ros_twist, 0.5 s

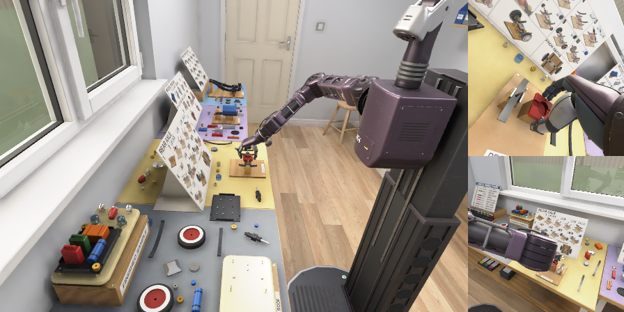R 445 -385 71, 1 -11 -99, 99 -15 3, 50, tips 13 7 105, 19 69 105, 5 70 106, -9 36 47, -19 35 42. Base. Camera 501 751 734, 1 -86 -50, -100 -3 3

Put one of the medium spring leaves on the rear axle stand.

twist: {linear: {x: 0.000, y: 0.000, z: 0.024}, angular: {x: 0.00, y: 0.00, z: 0.00}}
gripper: {position: 0.055}
thumb: {thumb_x: 0.000, thumb_y: 0.005, thumb_z: 0.000}
index: {index_x: 0.002, index_y: -0.001, index_z: 0.000}
middle: {middle_x: 0.000, middle_y: 0.000, middle_z: 0.000}
ring: {ring_x: 0.000, ring_y: -0.001, ring_z: 0.012}
little: {little_x: 0.002, little_y: -0.002, little_z: 0.010}
cmd_vel: {linear: {x: 0.000, y: 0.000}, angular: {z: 0.000}}
